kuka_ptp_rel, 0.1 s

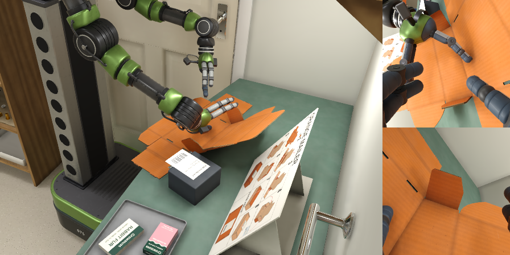R joints -5 20 48 39 -78 -68, 561 15 78, 22 93 -31, 50 16 85, 126, tips 0 -73 146, 12 74 147, -12 74 147. L joints 3 -13 99 24 -76 -63, 464 89 116, 49 -77 -41, -26 32 -91, 50, tips 0 32 145, 12 -35 146, -12 -34 146. Torso joints 745. Base. Camera 1040 -990 908, -40 67 -62, 85 52 2

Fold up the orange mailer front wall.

L: PTP_REL {A1 -2.98, A2 -1.60, A3 1.92, A4 -3.04, A5 -0.73, A6 6.04}
L: GRIP(54.6)
